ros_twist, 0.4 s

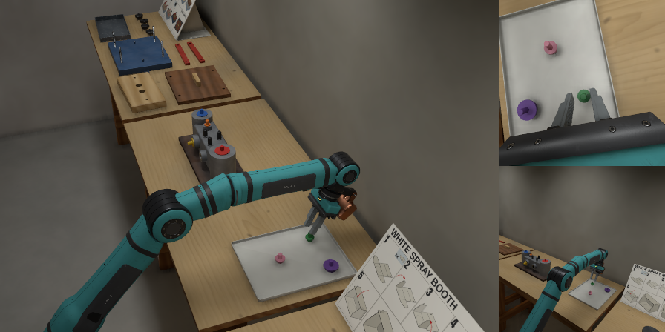R 919 -47 881, -42 3 -91, 8 100 0, 30. Camera 108 -1276 2167, 35 73 -58, 90 -44 0

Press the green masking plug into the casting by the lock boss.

twist: {linear: {x: 0.001, y: 0.000, z: -0.030}, angular: {x: 0.00, y: 0.00, z: 0.00}}
gripper: {position: 0.030}
